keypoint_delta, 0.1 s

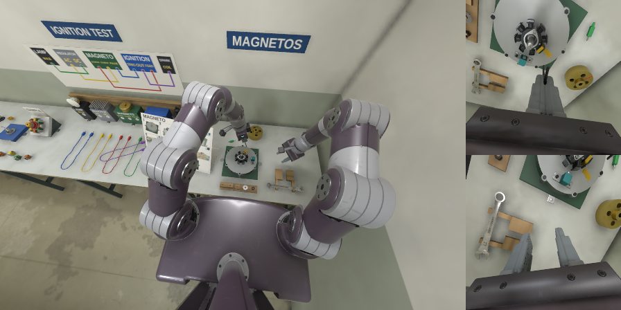R 258 710 397, -24 96 16, -44 -25 86, 40. L 61 684 489, 24 97 9, -16 -5 99, 3. Base. Camera 1688, 0 87 50, 100 0 0

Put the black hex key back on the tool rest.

R476491506526499517515511472 L473492517505495512515494525 B500500500
